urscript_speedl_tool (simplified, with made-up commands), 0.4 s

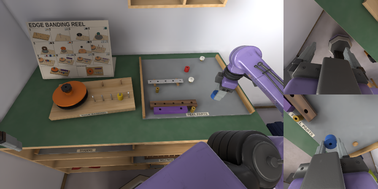R 361 503 392, 1 100 0, 37 0 93, 39. L -433 432 104, 0 100 0, 85 0 52, 94. Base. Head -31 52. Camera 1382, 0 79 61, 100 0 0

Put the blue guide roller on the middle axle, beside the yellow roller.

right: speedl(in_tool([0.223, -0.084, -0.030, 0.00, 0.00, -0.03]), a=5)
right: rq_move(253)
left: speedl(in_tool([0.000, 0.000, 0.000, 0.00, 0.00, 0.00]), a=5)
left: rq_move(0)
set_base([0.000, 0.000, 0.000])
set_head([0.00, 0.00])
